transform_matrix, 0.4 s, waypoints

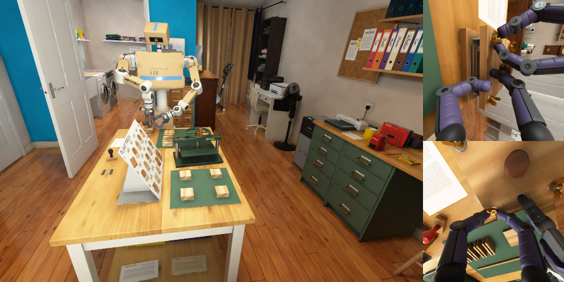R 400 -144 883, 0 0 -100, -77 64 0, 10, tips 0 -14 146, 0 13 146. L 342 -126 871, 2 -90 -43, 1 -43 90, 0, tips 0 0 147, 0 -11 108. Base. Camera 1986 -213 1464, -85 32 -41, 33 94 5
right matrix: -0.637 -0.771 0.000 0.400 -0.771 0.637 0.001 -0.144 0.000 0.001 -1.000 0.883; gripper: 0.010; thumb: 0.000 -0.014 0.146; index: 0.000 0.013 0.146
left matrix: 1.000 0.006 0.020 0.342 0.020 -0.426 -0.904 -0.126 0.003 0.904 -0.426 0.871; gripper: 0.000; thumb: 0.000 0.000 0.147; index: 0.000 -0.011 0.108
base: 0.000 0.000 0.000

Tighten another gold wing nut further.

right matrix: -0.794 -0.608 -0.002 0.400 -0.608 0.794 -0.006 -0.144 0.005 -0.003 -1.000 0.883; gripper: 0.000; thumb: 0.000 -0.012 0.145; index: 0.000 0.009 0.145
left matrix: 1.000 0.011 0.023 0.340 0.026 -0.451 -0.892 -0.119 0.000 0.893 -0.451 0.861; thumb: 0.000 -0.021 0.132; index: 0.000 -0.011 0.109
base: 0.000 -0.001 0.000
